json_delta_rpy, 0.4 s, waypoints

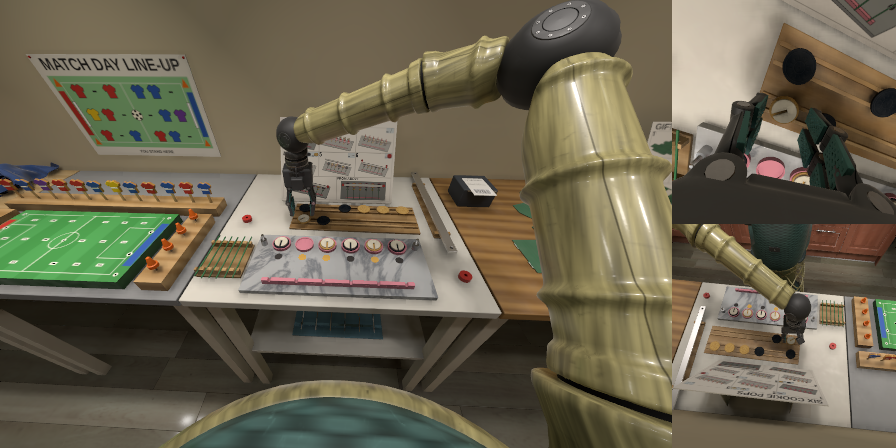R 714 137 68, 0 0 -100, 9 -100 0, 52. Camera 135 3 503, 75 3 -66, 4 -100 0

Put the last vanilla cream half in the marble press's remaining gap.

{"arm": {"position": {"x": -1.6, "y": -0.9, "z": -33.2}, "rotation": {"roll": 0.0, "pitch": -0.3, "yaw": 0.0}}}
